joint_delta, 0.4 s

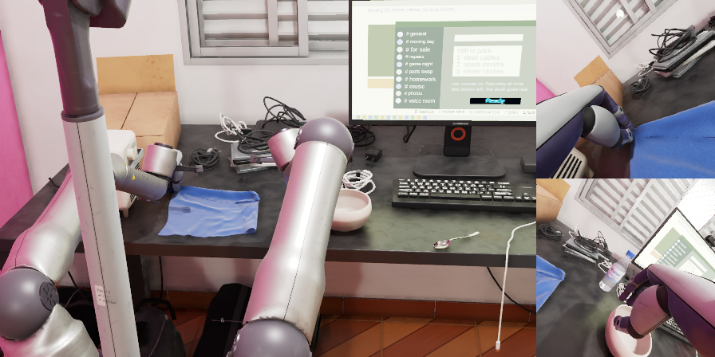R joints -14 58 82 -128 26 121, 759 -15 882, 35 2 -94, 93 5 35, 29, tips 17 29 137, 24 74 138, 5 74 138, -14 75 134. L joints 13 74 49 -117 22 107, 845 386 778, 34 16 -93, -84 -39 -38, 0, tips 15 -41 138, 23 -55 138, 6 -55 139, -12 -53 134. Camera -775 -554 1675, 83 35 -43, 36 -93 -5

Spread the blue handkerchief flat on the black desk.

R502496502510497488501t500500500i500500500r500500500 L500503495501503499501t505464484i498521490m500512493r499499500
